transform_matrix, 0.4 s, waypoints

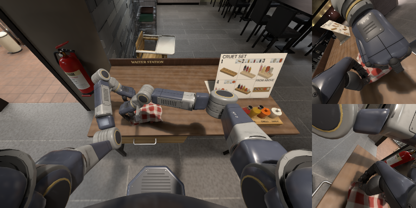R 420 157 869, 0 -1 -100, 7 100 -1, 0, tips 15 34 125, 25 47 125, 7 49 126, -10 43 55, -22 42 51. L 526 158 869, -1 0 -100, -7 100 0, 0, tips 19 -38 124, 22 -53 126, 8 -51 125, -10 -43 56, -22 -42 51. Base. Head 0 54. Camera 107 1 1452, 58 0 -81, 0 -100 0
right matrix: -0.998 0.070 0.001 0.420 0.070 0.998 -0.005 0.157 -0.001 -0.005 -1.000 0.869; gripper: 0.000; thumb: 0.015 0.034 0.125; index: 0.025 0.047 0.125; middle: 0.007 0.049 0.126; ring: -0.010 0.043 0.055; little: -0.022 0.042 0.051
left matrix: -0.998 -0.069 -0.006 0.526 -0.069 0.998 0.002 0.158 0.006 0.002 -1.000 0.869; gripper: 0.000; thumb: 0.019 -0.038 0.124; index: 0.022 -0.053 0.126; middle: 0.008 -0.051 0.125; ring: -0.010 -0.043 0.056; little: -0.022 -0.042 0.051
base: 0.000 0.000 0.000
head: 0.000 0.949

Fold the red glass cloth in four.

right matrix: -0.998 0.070 -0.001 0.420 0.070 0.998 0.002 0.187 0.001 0.001 -1.000 0.844; thumb: 0.020 0.072 0.107; index: 0.018 0.032 0.117; middle: 0.004 0.032 0.115; ring: -0.010 0.044 0.055
left matrix: -0.998 -0.070 -0.001 0.526 -0.070 0.998 0.002 0.188 0.000 0.002 -1.000 0.844; thumb: 0.020 -0.071 0.108; index: 0.019 -0.034 0.117; middle: 0.005 -0.036 0.116; little: -0.021 -0.041 0.051
base: 0.001 0.000 0.000
